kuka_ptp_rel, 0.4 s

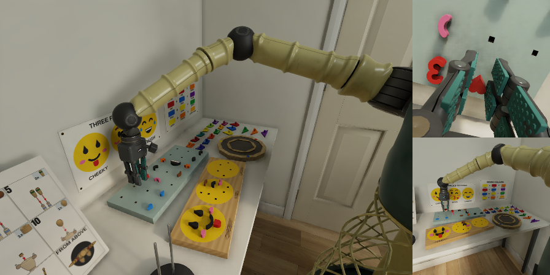R joints 111 35 43 75 -62 -63 -121, 897 -338 71, 1 0 -100, 53 85 0, 21. Torso joints 569. Base. Camera 751 277 510, -15 -89 -43, -99 16 0

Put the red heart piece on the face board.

PTP_REL {A1 6.85, A2 5.39, A3 -3.09, A4 16.02, A5 -4.97, A6 2.67, A7 7.39}
GRIP(12.7)
